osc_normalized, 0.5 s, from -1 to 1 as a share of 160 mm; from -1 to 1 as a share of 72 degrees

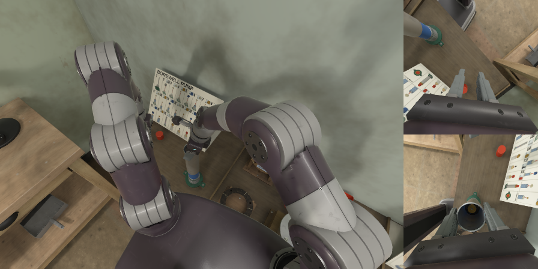R 310 216 301, -6 30 -95, 98 18 -1, 58. L 307 437 247, -14 -7 -99, -42 91 0, 29. Base. Head 24 56. Camera 7 32 932, 51 23 -83, 41 -91 0

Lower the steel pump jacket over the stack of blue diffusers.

[0.004, -0.003, -0.141, 0.002, 0.006, 0.000, -0.08, 0.000, 0.000, 0.000, 0.000, 0.000, 0.000, 0.37, 0.000, 0.000, 0.000, 0.000, 0.000]
